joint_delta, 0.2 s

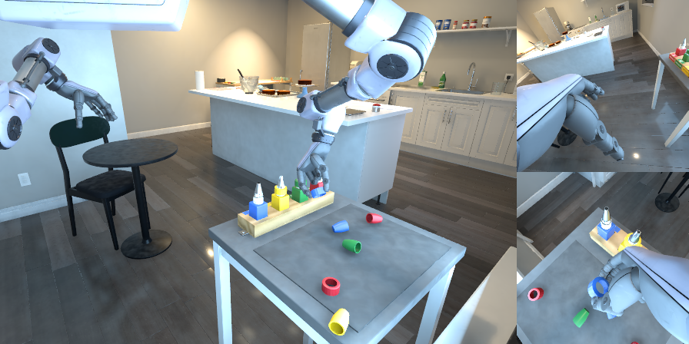R joints -38 55 110 65 -74 -25, 135 -450 993, -66 -15 -74, 51 63 -58, 31, tips 15 23 124, 23 70 125, 5 68 125, -12 42 56, -28 39 51. L joints 9 12 114 48 -95 -16, 460 194 1146, -18 -26 -95, -77 64 -3, 96, tips 15 12 123, 26 -105 124, 5 -106 125, -16 -106 122, -40 -102 103. Torso joints 713. Base. Camera -582 -147 1347, 92 -17 -37, -18 -98 1

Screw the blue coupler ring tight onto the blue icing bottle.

R524476542534458311485t502519496i499490498m500491497r500500501l500500500 L500500500500500500500 B500500500
